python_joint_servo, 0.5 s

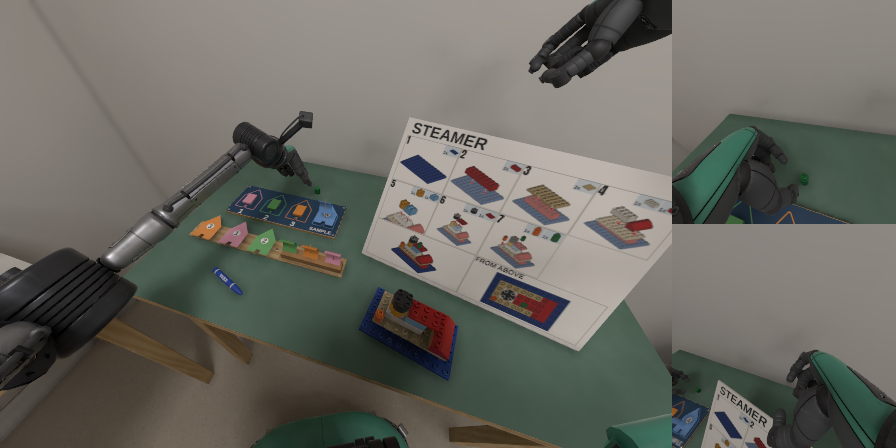R joints 120 85 -72 108 90 -78 61, 517 -349 348, 21 45 -87, 91 -42 0, 25, tips 16 19 106, 16 75 107, 6 43 74, -10 40 66, -22 39 60. L joints 74 15 -55 69 38 -59 64, 714 -12 65, 8 -48 -88, -98 -17 1, 18, tips 15 -24 124, 15 -70 125, 7 -43 74, -10 -40 66, -21 -39 59. Torso joints 170. Base. Head -8 34. Camera 182 -12 432, 68 -11 -73, -13 -99 3
right.servo_j([2.098, 1.477, -1.256, 1.893, 1.573, -1.369, 1.058])
right.gripper.move(0.025)
right.move_thumb(0.016, 0.019, 0.106)
right.move_index(0.016, 0.075, 0.107)
right.move_middle(0.006, 0.043, 0.074)
right.move_ring(-0.010, 0.040, 0.066)
right.move_little(-0.022, 0.039, 0.060)
left.servo_j([1.289, 0.257, -0.951, 1.205, 0.668, -1.038, 1.114])
left.gripper.move(0.018)
left.move_thumb(0.015, -0.024, 0.124)
left.move_index(0.015, -0.070, 0.125)
left.move_middle(0.007, -0.043, 0.074)
left.move_ring(-0.010, -0.040, 0.066)
left.move_little(-0.021, -0.039, 0.059)
torso.move(0.170)
base.move(0.000, 0.000, 0.000)
head.move(-0.138, 0.594)

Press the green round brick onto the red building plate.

right.move_thumb(0.016, 0.020, 0.106)
right.move_index(0.017, 0.075, 0.107)
right.move_middle(0.006, 0.044, 0.074)
right.move_little(-0.021, 0.039, 0.059)
left.servo_j([1.266, 0.162, -0.979, 1.075, 0.605, -0.952, 1.133])
left.move_index(0.014, -0.070, 0.125)
left.move_ring(-0.010, -0.040, 0.065)
